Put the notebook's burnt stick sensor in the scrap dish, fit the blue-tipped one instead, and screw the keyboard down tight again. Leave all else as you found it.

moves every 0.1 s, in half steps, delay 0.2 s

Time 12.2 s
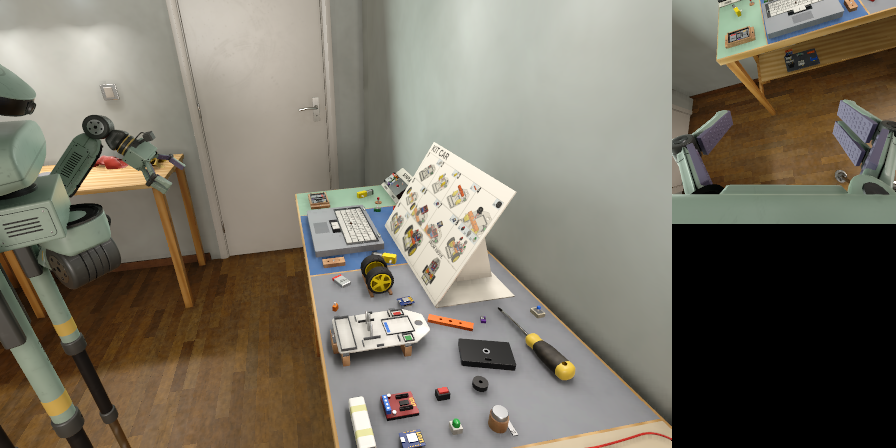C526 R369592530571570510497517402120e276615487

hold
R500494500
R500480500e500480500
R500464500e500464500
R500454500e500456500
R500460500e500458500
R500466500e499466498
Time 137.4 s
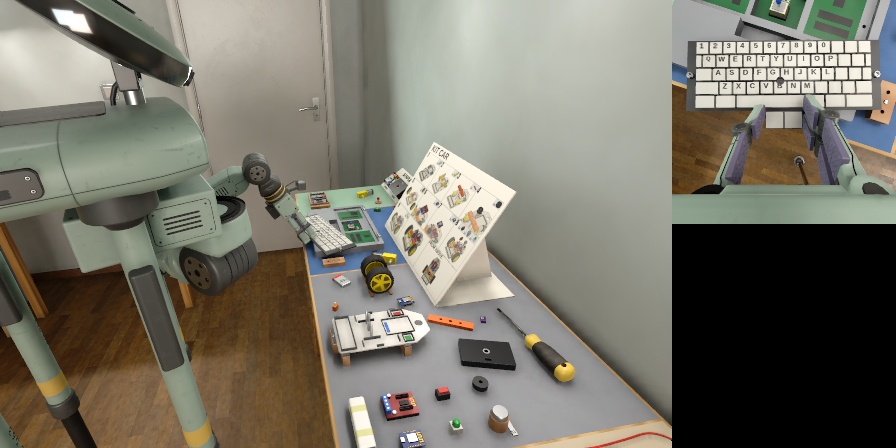C526 R467628501542588522546500411047e364610460

R500486500
R501474502
R506476503500502500500
R511484508500504500500
R515492510500506500500
R518496513502506499500
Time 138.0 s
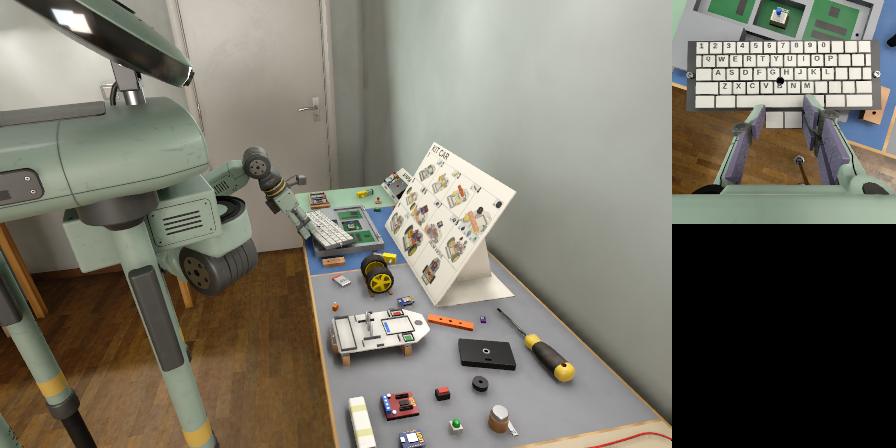C526 R468624502541589521545500411047e365608462

R517500514502506499500
R517500514499506498500
R518500513499508498500
R518500513502508499500
R516498512502506499500
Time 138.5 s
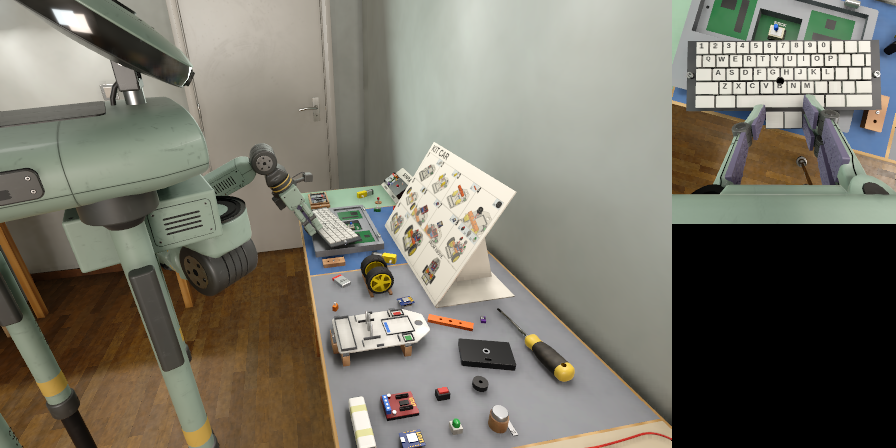C526 R473624505543588518540500408047e368606466

R517498514500506500500
R518498513500508500500
R518500513502508499500
R517500514502506499500
R517500514500506500500
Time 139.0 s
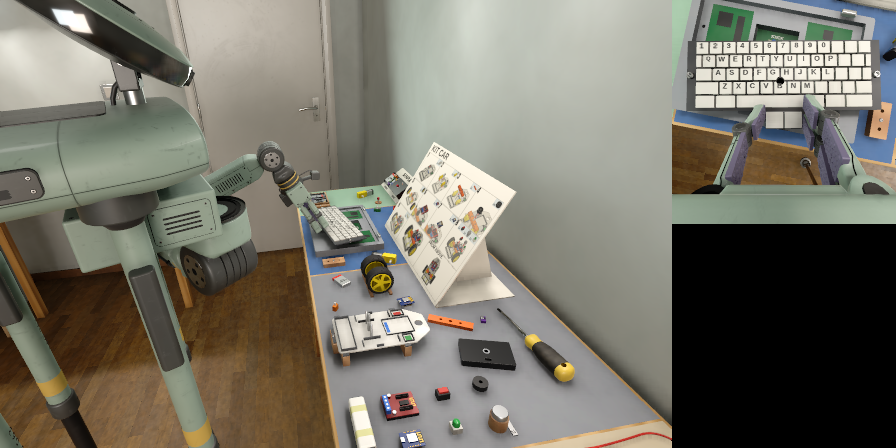C526 R477624509544588515533500406047e372606471

R518498513500508500500
R518498513500508500500
R517498514502506499500
R517500514501506497500
R518500513499506498500
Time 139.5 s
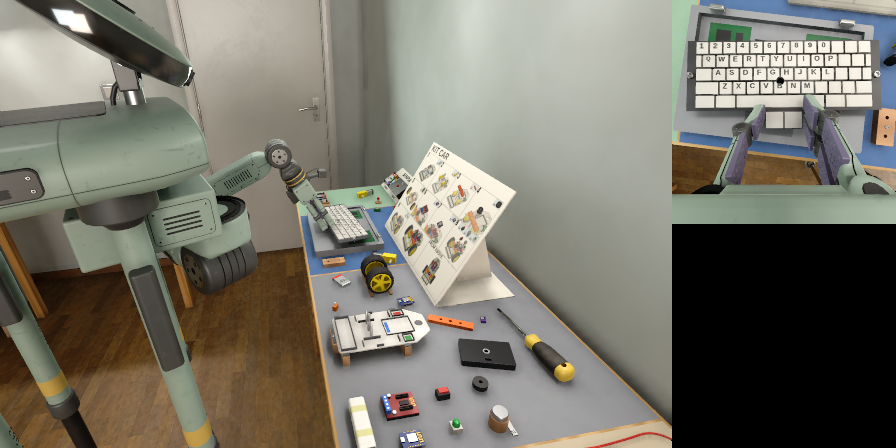C526 R482624512545589513527500404047e377605475

R518500513500506500500
R518498513503508501500
R517498514502508499500
R517500514500506500500
R516500512500506500500
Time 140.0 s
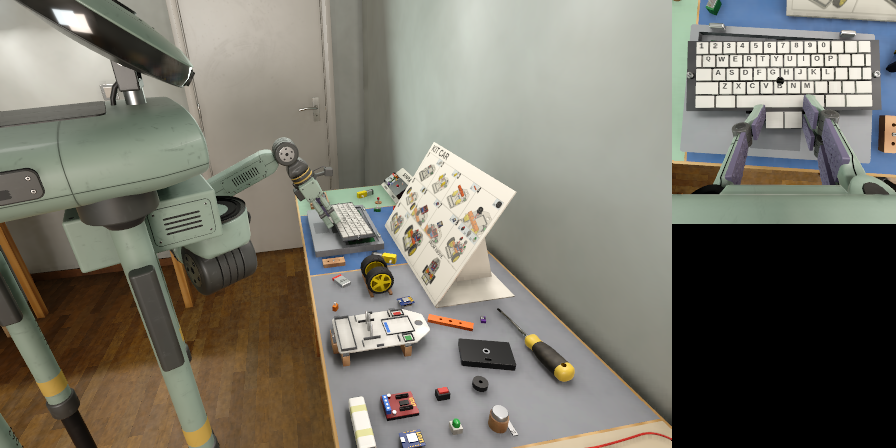C526 R487624516546588510520501402047e381604479

R515502510500506500500
R512506509499506498500
R508514507
R504518503
R500512500
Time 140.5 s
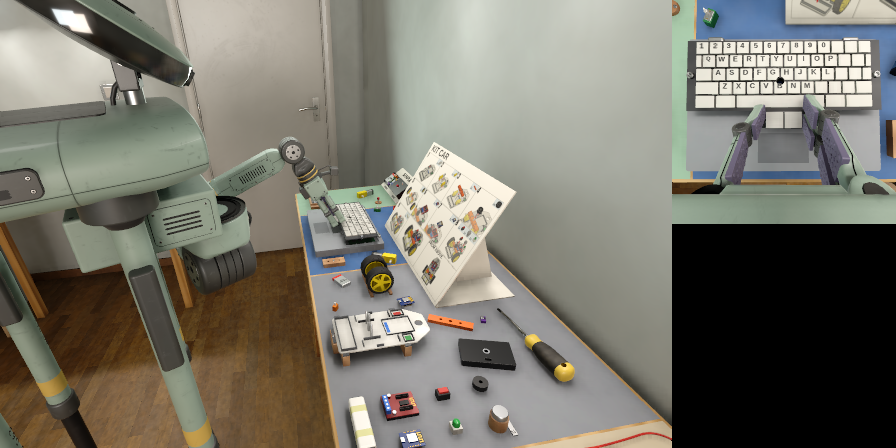C526 R491625519546588507515500401047e385604482

R500504500
hold
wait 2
R500496500502500504500
R500492500502500508500
R500490500500500509500
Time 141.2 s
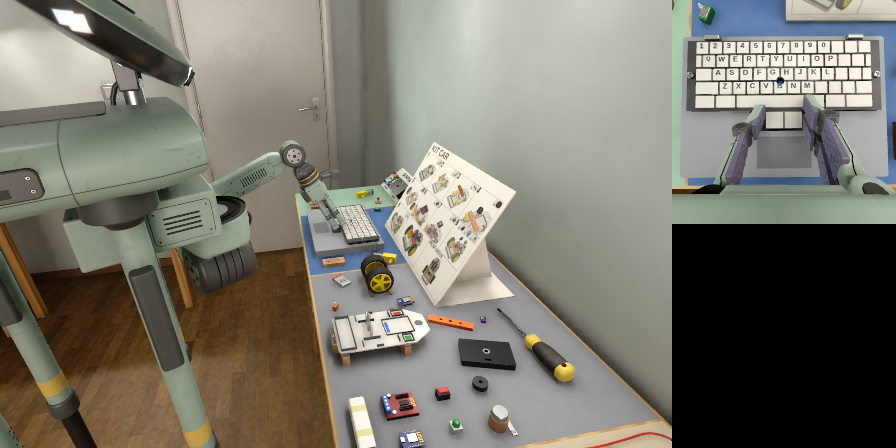C526 R491627519546588507515500401047e385606482

R500490500500500509500
R501492502500500509500
R501496502500500509500
R500502500
R500506500
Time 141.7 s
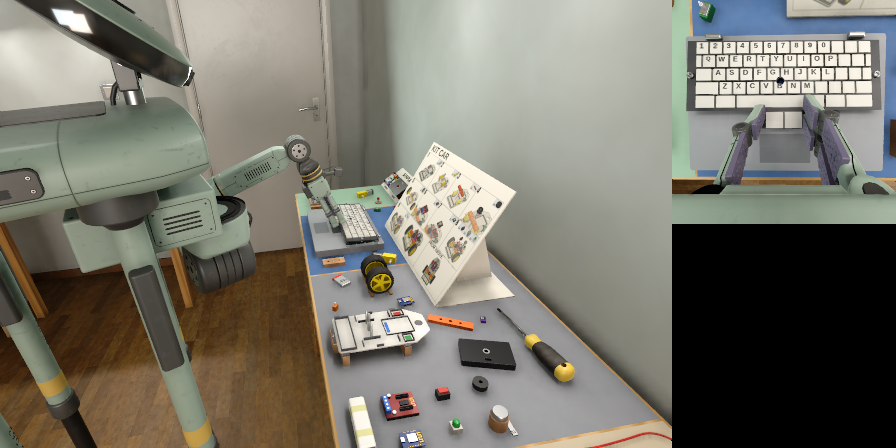C526 R491625519539592508515502401047e388600484

R500504496500500500500
R501502493
R500502496497500499500
R502502499
R504502500497502499500
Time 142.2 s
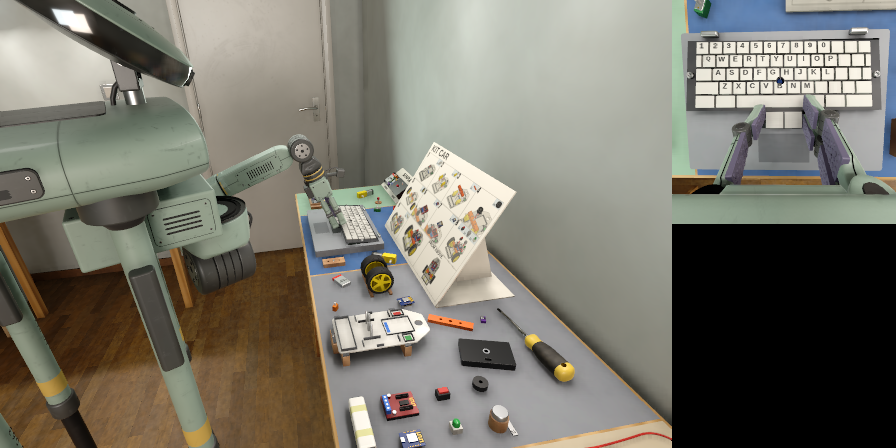C526 R491626519537593508515503401047e389599485

R506500499
hold
R504500498
hold
hold
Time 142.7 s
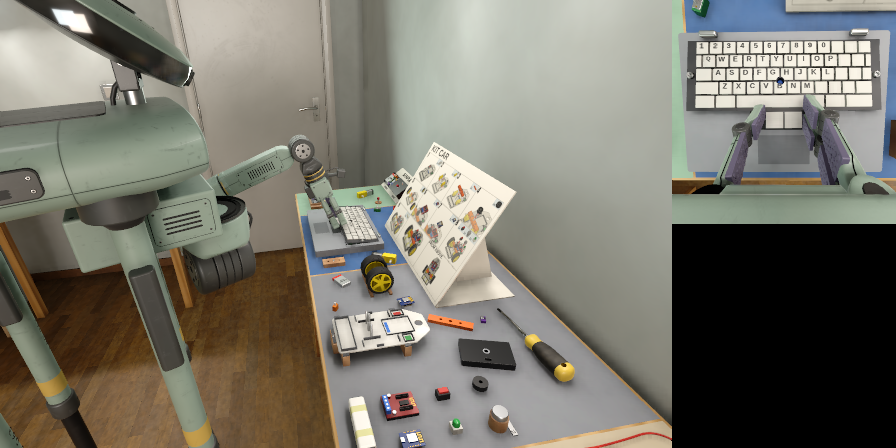C526 R492626519537593506515501401047e389599485

R501502497498500496500
R501504497498500492500
R501506497500500491500
R501506497501500490500
R501506497501500493500
R503506496501500493500
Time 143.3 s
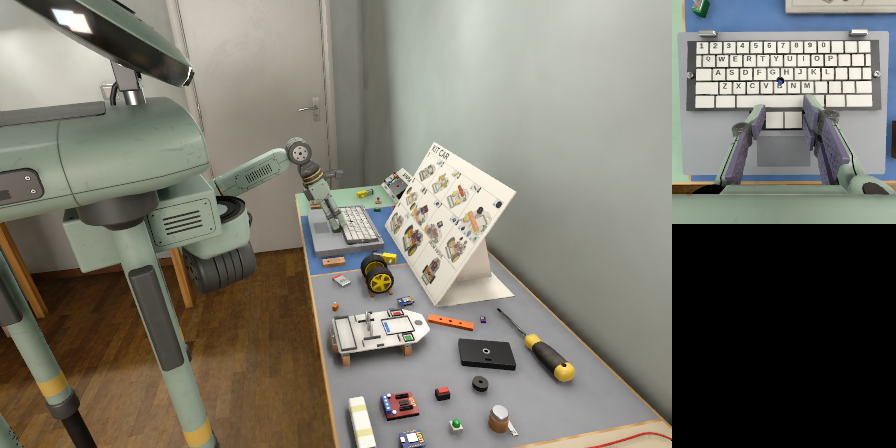C526 R492627519541591506515500401047e388602484

R503504496501500493500
R503504496
R503502496500500496500
R504504498
hold
